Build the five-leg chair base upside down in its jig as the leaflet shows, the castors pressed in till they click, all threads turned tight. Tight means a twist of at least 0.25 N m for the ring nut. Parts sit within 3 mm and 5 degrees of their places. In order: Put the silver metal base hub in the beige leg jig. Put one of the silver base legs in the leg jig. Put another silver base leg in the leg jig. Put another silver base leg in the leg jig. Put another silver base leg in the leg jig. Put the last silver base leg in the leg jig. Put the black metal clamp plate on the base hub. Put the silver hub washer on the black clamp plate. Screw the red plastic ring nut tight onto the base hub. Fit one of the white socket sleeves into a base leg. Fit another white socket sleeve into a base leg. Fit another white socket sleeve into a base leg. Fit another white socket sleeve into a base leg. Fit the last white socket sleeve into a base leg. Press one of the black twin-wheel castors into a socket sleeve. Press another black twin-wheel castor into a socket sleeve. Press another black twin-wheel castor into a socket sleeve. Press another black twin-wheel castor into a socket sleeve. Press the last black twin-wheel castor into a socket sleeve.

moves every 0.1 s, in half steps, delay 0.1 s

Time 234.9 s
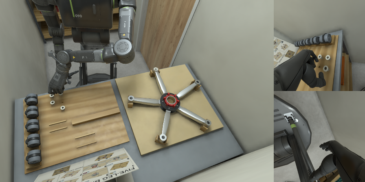C557 R393824490549554568431572492096t515488623i521606624m504606625r488607622l472604602e383713502 L413723385501600500550500587023t516480607i517427608m506457574r490460566l478461559e503656405

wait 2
L504500500
L506500501
hold
L503498499
hold
L501500498
L499510497
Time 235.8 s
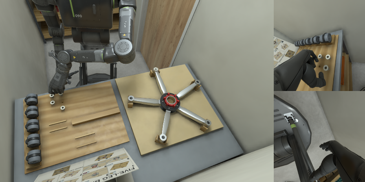C557 R393824490549554568431572492096t515488623i521606624m504606625r488607622l472604602e383713502 L414723385501600500550500587023t516480607i517427608m506457574r490460566l478461559e504656405

L498520499
L499532497499502502500
L497542497e493520506
L499546497
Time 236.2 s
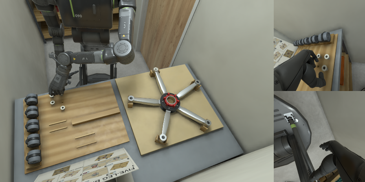C557 R393824490549554568431572492096t515488623i521606624m504606625r488607622l472604602e383713502 L413727385500600500551500586023t516480607i517427608m506457574r490460566l478461559e503659406

L501540498
L503532499
L502522501
L502512501
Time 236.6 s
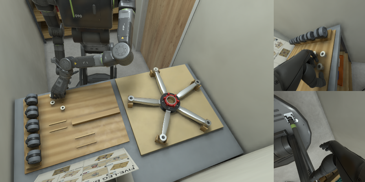C557 R393824490549554568431572492096t515488623i521606624m504606625r488607622l472604602e383713502 L413736384500600500551500586023t516480607i517427608m506457574r490460566l478461559e502664407

hold
hold
hold
Lt500495500i500505500
hold
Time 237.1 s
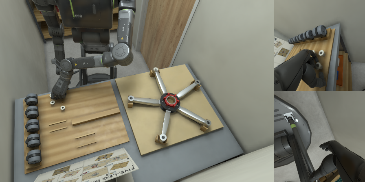C557 R393824491549554568431572492096t515488623i521606624m504606625r488607622l472604602e383713502 L413737385500600500551500586021t516479607i517428608m506457574r490460566l478461559e502665408

L501498498i500505500
Lt501498500i501505500
Lt501498500i501505500
Lt501498500i501505500
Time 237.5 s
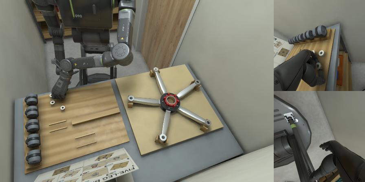C557 R393824490549554568431572492096t515488623i521606624m504606625r488607622l472604602e383713502 L413737385500600500551500586014t517474607i518434608m506457574r490460566l478461559e502665408

Lt500497500i500505500
Lt500496500i500505500
Lt500496500i500505500
Lt500496500i501505500
